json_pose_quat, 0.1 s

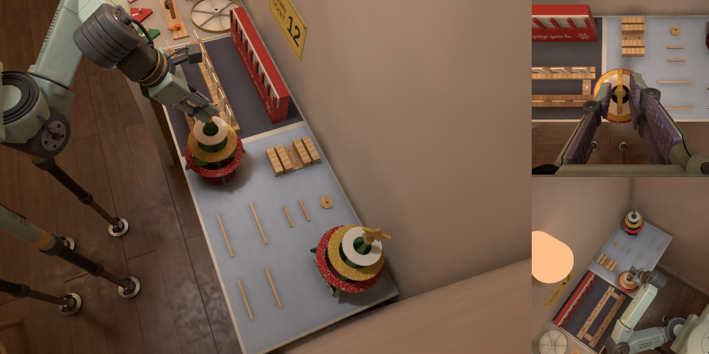R 592 -106 277, 50 2 -87, 2 -100 0, 23. Base. Camera 533 -574 859, 19 41 -89, 94 -34 4
{"arm": {"position": [0.592, -0.106, 0.277], "rotation": [0.005, -0.966, -0.010, -0.259], "gripper": 0.023}, "base": [0.000, 0.000, 0.000]}

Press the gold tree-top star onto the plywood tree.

{"arm": {"gripper": 0.028}}
